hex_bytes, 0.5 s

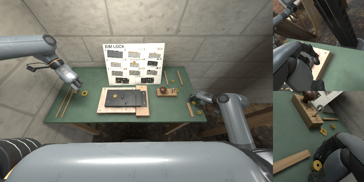R 409 586 285, -1 100 3, -52 -3 85, 32, tips 17 22 124, 26 71 125, 6 71 125, -13 40 67. L -358 445 315, 0 100 0, -83 0 55, 20, tips 17 -21 107, 26 -72 109, 6 -43 74, -13 -40 66. Base. Camera 1453, 0 84 55, 100 0 0

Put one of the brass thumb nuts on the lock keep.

7FF8018028067F6800C698018467FB8037BA7F78007C37FE800800800800800800800800800C8A800800800800800800800800800800800800800800800
